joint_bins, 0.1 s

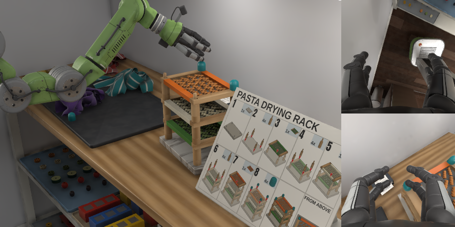R joints 22 18 54 60 120 101 -97, 630 -546 283, 45 -69 -56, -84 -55 1, 37, tips 18 -26 147, 18 26 147, -18 24 145, -18 -26 147. L joints 55 -52 93 77 107 162 142, 245 438 67, 0 0 -100, 0 -100 0, 126, tips 18 74 147, 18 -74 147, -18 -74 147, -18 74 147. Torso joints 692. Base. Camera -744 -1438 803, 73 55 -41, 58 -81 -5

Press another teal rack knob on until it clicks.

128 128 128 128 128 128 128 75 128 128 128 128 128 128 128 128 128 128 128 128 128 128 128 128 128 128 128 255 128 128 128 128 128 128 128 128 128 128 128 128 128 128 128 128
